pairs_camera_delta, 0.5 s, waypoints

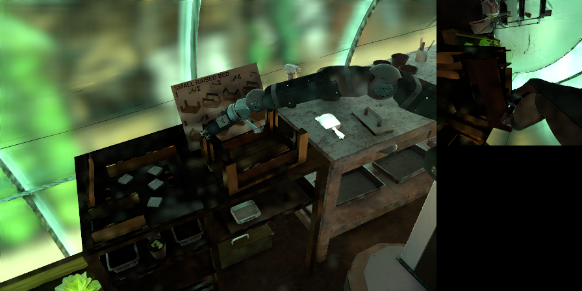R -26 -45 1181, -28 20 94, -86 37 -34, 7, tips 15 36 124, 24 57 125, 7 58 125. Base. Camera 908, -10 -78 -62

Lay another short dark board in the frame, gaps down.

position x=-6 y=+3 z=+0 rotation rx=+5.4 ry=-5.2 rz=+0.2 grip=-7 thumb thumb_x=+2 thumb_y=+17 thumb_z=-6 index index_x=-2 index_y=-9 index_z=-3 middle middle_x=-1 middle_y=-8 middle_z=-3 | base forward=+0 left=+0 turn_left=+0.0
